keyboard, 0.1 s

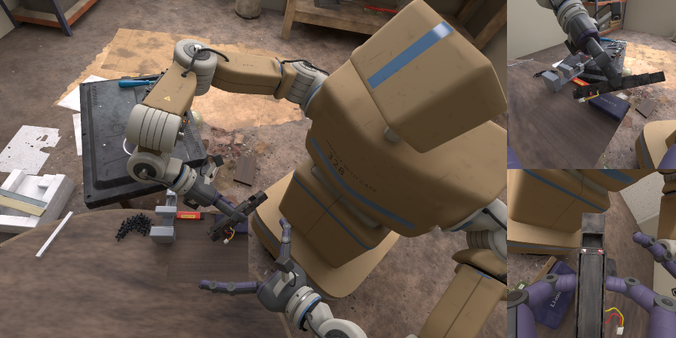R 39 535 242, 79 59 -16, 34 -65 -68, 26, tips 0 -22 130, 0 20 130. L 43 506 158, -59 40 70, 77 0 64, 126, tips 0 102 126, 0 -102 129. Camera 1121, 10 82 57, 99 -13 0

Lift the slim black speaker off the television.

R> a7 s11 k1 q3 x15
